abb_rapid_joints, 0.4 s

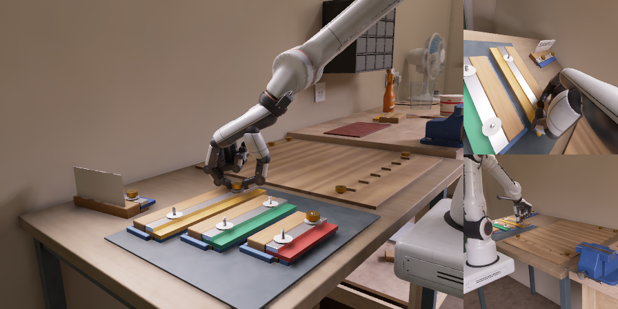R joints -25 -2 129 6 17 -18, 525 247 34, -1 0 -100, 87 49 -1, 9, tips 25 45 155, 25 86 157, 9 63 98, -14 59 88, -30 57 79. Torso joints 435. Camera -38 858 317, 67 -71 -24, -73 -68 -4
MoveAbsJ [-25.2,-1.8,129.4,5.9,17.4,-17.8], vmax, fine, tool0;
g_MoveTo 8.5;
Set_thumb [24.8,44.6,154.8];
Set_index [25.4,85.5,156.7];
Set_middle [9.2,63.4,98.3];
Set_ring [-13.6,59.4,87.7];
Set_little [-30.2,57.1,79.0];
Set_torso [434.8];

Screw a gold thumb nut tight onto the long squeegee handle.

MoveAbsJ [-25.4,-1.8,129.4,5.1,17.4,-17.0], vmax, fine, tool0;
g_MoveTo 11.0;
Set_thumb [13.0,44.6,154.0];
Set_index [38.2,87.4,156.6];
Set_middle [9.2,63.4,97.6];
Set_ring [-13.7,59.3,87.1];
Set_little [-29.8,57.2,79.2];
